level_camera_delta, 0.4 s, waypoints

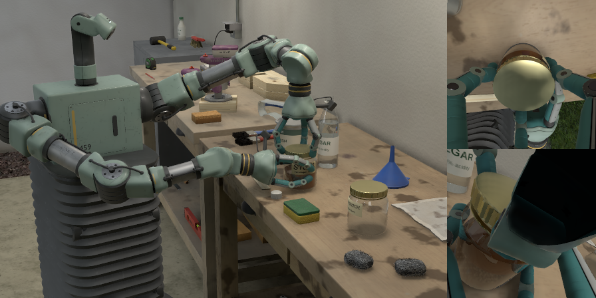R 208 612 1705, 97 18 15, 15 0 -99, 70, tips 0 -82 145, 12 19 151, -12 21 151. L 194 556 1733, 0 100 0, 62 0 -78, 79, tips 0 51 147, 39 -23 147, -39 -23 146. Camera 664, -1 30 95, 100 2 0

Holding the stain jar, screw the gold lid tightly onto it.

R500500500500500500485t500531507i490478493m510478493 L504502501501614500485t500491499i486508497m515507497
